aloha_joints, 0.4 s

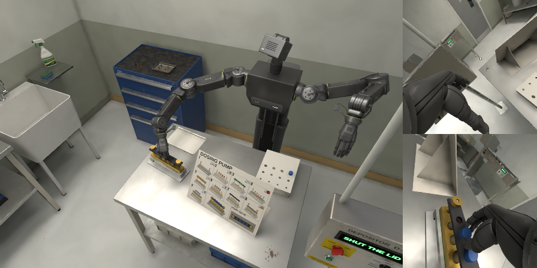R joints 80 56 -90 57 118 -52 -48, 621 -399 1032, -1 2 -100, 79 61 0, 19, tips 12 22 104, 20 54 106, 5 53 105, -9 36 47, -18 35 43. L joints 37 117 -17 118 108 -64 20, 392 412 1303, 0 0 -100, -100 0 0, 81, tips 13 10 103, 18 -89 104, 3 -90 105, -11 -90 102, -24 -88 86. Torso joints 837. Base. Camera 1322 306 2197, -58 -38 -72, -50 87 -5
[0.652, 2.037, -0.292, 2.056, 1.887, -1.124, 0.342, 1.00, 0.013, 0.010, 0.103, 0.018, -0.089, 0.104, 0.003, -0.090, 0.105, -0.011, -0.090, 0.102, -0.024, -0.088, 0.086, 1.389, 0.970, -1.567, 0.987, 2.055, -0.913, -0.839, 0.24, 0.012, 0.022, 0.104, 0.020, 0.054, 0.106, 0.005, 0.053, 0.105, -0.009, 0.036, 0.047, -0.018, 0.035, 0.043, 0.837, 0.000, 0.000, 0.000]

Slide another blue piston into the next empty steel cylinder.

[0.651, 2.037, -0.292, 2.056, 1.887, -1.124, 0.342, 1.00, 0.013, 0.010, 0.103, 0.018, -0.089, 0.104, 0.003, -0.090, 0.105, -0.011, -0.090, 0.102, -0.024, -0.088, 0.086, 1.388, 0.969, -1.567, 0.987, 2.054, -0.913, -0.840, 0.40, 0.012, 0.015, 0.104, 0.020, 0.063, 0.106, 0.005, 0.062, 0.105, -0.009, 0.036, 0.049, -0.018, 0.035, 0.044, 0.837, 0.000, 0.000, 0.000]
